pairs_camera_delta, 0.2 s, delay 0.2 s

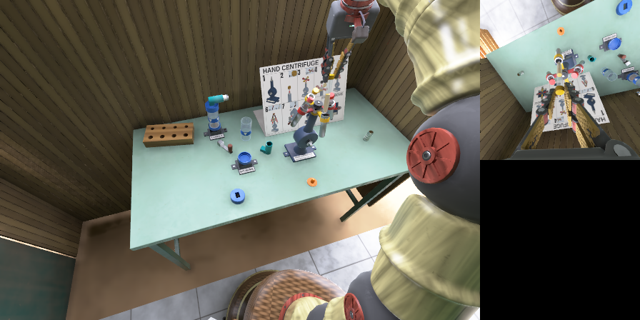R 269 -260 594, 12 42 90, -99 3 11, 19. Base. Camera 716, 0 -58 -81

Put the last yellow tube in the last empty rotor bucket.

position x=+1 y=+6 z=+4 rotation rx=+0.0 ry=-0.1 rz=+0.0 grip=-6
